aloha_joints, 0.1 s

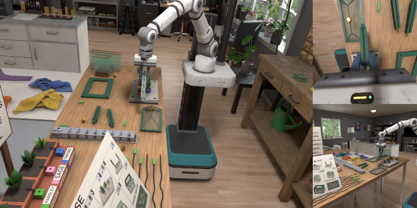R joints 43 37 79 0 64 -42, 518 -421 192, 1 -1 -100, -2 -100 0, 21. Torso joints 534. Base. Camera 1712 -427 733, -86 6 -50, 2 100 8
[0.744, 0.643, 1.376, 0.003, 1.112, -0.725, 0.19, 0.534, 0.000, 0.000, 0.000]

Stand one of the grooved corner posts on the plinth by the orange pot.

[0.763, 0.635, 1.391, -0.012, 1.118, -0.768, 0.09, 0.534, 0.000, 0.000, 0.000]
